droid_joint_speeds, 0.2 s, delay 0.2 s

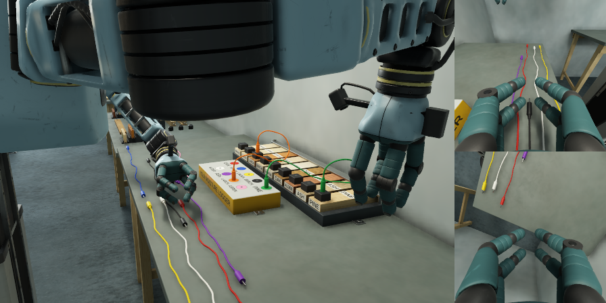R joints 84 76 -80 103 95 -94 2, 441 -364 228, -4 8 -100, 91 42 0, 14, tips 19 -15 131, 19 15 131, -19 15 131, -19 -15 131. L joints 40 76 -94 115 164 -37 -42, 281 119 78, 1 -95 -32, -100 -1 0, 14, tips 19 15 131, 19 -15 131, -19 -15 131, -19 15 131. Torso joints 741. Base. Camera 101 -731 419, 32 91 -27, 94 -34 -2

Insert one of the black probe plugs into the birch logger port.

[0.01, 0.00, 0.01, 0.00, 0.01, -0.02, 0.00, 0.87, 0.000, 0.000, 0.000, 0.000, 0.000, 0.000, 0.000, 0.000, 0.000, 0.000, 0.000, 0.000, -0.21, -0.01, 0.24, -0.02, -0.10, -0.02, 0.08, 0.88, 0.000, 0.000, 0.000, 0.000, 0.000, 0.000, 0.000, 0.000, 0.000, 0.000, 0.000, 0.000, -0.008, 0.000, 0.000, 0.00]
